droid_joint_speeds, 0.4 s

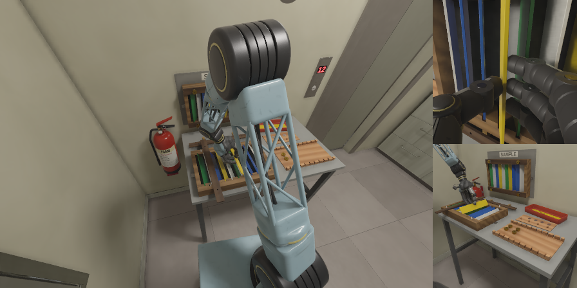R joints -21 28 -9 120 -37 44 -51, 608 1 94, 3 -49 -87, -7 87 -49, 0, tips 0 -13 176, 30 9 178, 0 9 178, -30 10 178. Torso joints 487. Base. Camera 21 191 796, 71 -10 -70, -15 -99 0

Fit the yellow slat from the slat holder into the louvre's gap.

[-0.01, 0.01, -0.02, 0.02, -0.04, -0.04, 0.02, 1.00, 0.000, 0.000, 0.000, 0.000, 0.000, 0.000, 0.000, 0.000, 0.000, 0.000, 0.000, 0.000, 0.000, 0.000, 0.000, 0.000]
